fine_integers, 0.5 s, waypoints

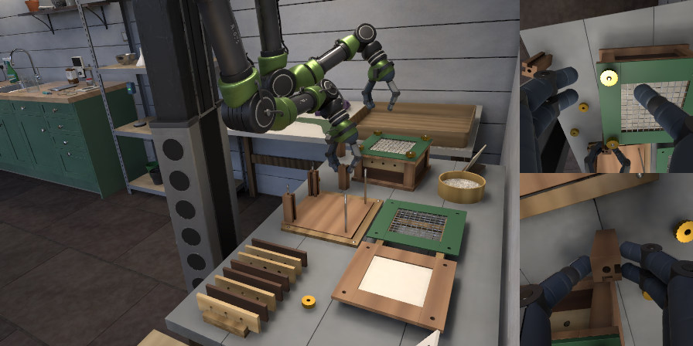R 301 156 74, 0 0 -100, -92 39 0, 25, tips 0 -21 146, 12 21 147, -12 21 147. L 404 401 204, 0 0 -100, 88 -47 0, 53, tips 0 36 145, 12 -35 147, -12 -35 147. Base. Camera 415 -953 565, -31 86 -40, 95 29 -10
30141,15575,7439,17293,-26202,-33,2489,0,-2120,14584,1152,2081,14656,-1151,2076,14694,40352,40086,20440,26949,16114,-3,5334,0,3576,14534,1152,-3469,14661,-1152,-3468,14661,0,0,0

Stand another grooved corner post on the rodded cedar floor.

30282,15566,8974,17294,-26201,-33,476,0,920,12952,1152,-442,13580,-1151,-546,13614,40350,40072,20448,26959,16120,4,5362,0,3577,14545,1152,-3533,14681,-1151,-3533,14680,2,1,0
